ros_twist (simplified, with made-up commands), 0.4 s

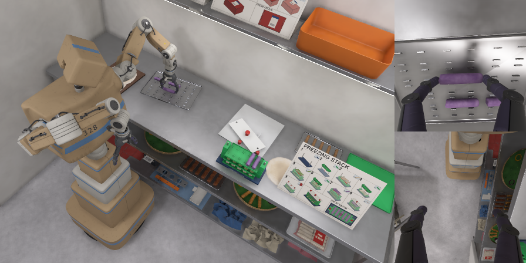R 283 -34 242, 0 0 -100, 0 100 0, 126, tips 0 -74 146, 0 74 147. L 83 609 44, 0 0 -100, -99 -16 0, 83, tips 0 51 146, 0 -48 147. Base. Camera 898 -582 1414, -27 57 -78, 85 53 9

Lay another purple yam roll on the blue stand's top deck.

right_twist: {linear: {x: 0.000, y: 0.000, z: 0.000}, angular: {x: 0.00, y: 0.00, z: 0.00}}
right_gripper: {position: 0.126}
right_thumb: {thumb_x: 0.000, thumb_y: 0.000, thumb_z: 0.000}
right_index: {index_x: 0.000, index_y: 0.000, index_z: 0.000}
left_twist: {linear: {x: 0.041, y: -0.018, z: 0.174}, angular: {x: 0.00, y: 0.00, z: -0.91}}
left_gripper: {position: 0.066}
left_thumb: {thumb_x: 0.000, thumb_y: 0.000, thumb_z: 0.000}
left_index: {index_x: 0.000, index_y: 0.002, index_z: 0.000}
cmd_vel: {linear: {x: 0.000, y: 0.000}, angular: {z: 0.000}}
